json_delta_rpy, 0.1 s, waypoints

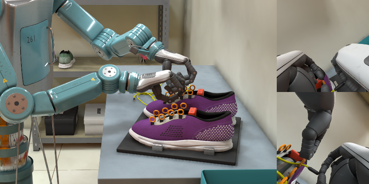R 641 -73 113, 70 17 -69, 69 4 72, 0, tips 18 39 106, 20 52 108, 6 44 63. L 640 -28 131, 32 -31 -89, -94 -2 -33, 6, tips 18 -32 106, 18 -62 108, 6 -43 74. Base. Camera 839 -1374 555, -23 92 -31, 97 25 1

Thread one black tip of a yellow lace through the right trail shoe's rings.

{"right": {"position": {"x": 0.2, "y": -3.4, "z": 3.6}, "rotation": {"roll": -0.7, "pitch": 0.0, "yaw": 0.0}, "thumb": {"thumb_x": 0.9, "thumb_y": 10.0, "thumb_z": -6.0}, "index": {"index_x": 0.6, "index_y": -10.3, "index_z": -6.9}, "middle": {"middle_x": 0.0, "middle_y": 0.0, "middle_z": -0.1}}, "left": {"position": {"x": 0.4, "y": -8.0, "z": 0.5}, "rotation": {"roll": -0.7, "pitch": 0.0, "yaw": 0.0}, "grip": 0.07, "thumb": {"thumb_x": 0.0, "thumb_y": 0.5, "thumb_z": 0.4}, "index": {"index_x": 0.1, "index_y": 0.7, "index_z": -0.1}, "middle": {"middle_x": -0.1, "middle_y": -0.3, "middle_z": -0.3}}, "base": {"forward": 0.2, "left": 0.2, "turn_left": 0.0}}
